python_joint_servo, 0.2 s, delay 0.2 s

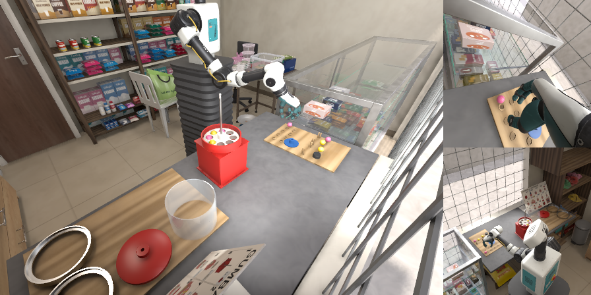R joints 38 -5 73 12 -80 -24, 616 -136 87, -4 2 -100, 88 47 -3, 33, tips 15 23 124, 24 71 126, 7 70 125, -10 41 66, -22 39 59. Torso joints 432. Base. Camera 863 -1052 584, -46 64 -61, 82 57 -3
arm.servo_j([0.662, -0.089, 1.276, 0.216, -1.388, -0.419])
arm.gripper.move(0.033)
arm.move_thumb(0.015, 0.023, 0.124)
arm.move_index(0.024, 0.071, 0.126)
arm.move_middle(0.007, 0.070, 0.125)
arm.move_ring(-0.010, 0.041, 0.066)
arm.move_little(-0.022, 0.039, 0.059)
torso.move(0.432)
base.move(0.000, 0.000, 0.000)

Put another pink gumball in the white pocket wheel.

arm.servo_j([0.699, -0.124, 1.165, 0.272, -1.317, -0.457])
arm.move_thumb(0.015, 0.022, 0.125)
arm.move_index(0.024, 0.071, 0.125)
arm.move_middle(0.006, 0.071, 0.125)
arm.move_little(-0.021, 0.039, 0.059)
base.move(0.000, 0.000, -0.001)
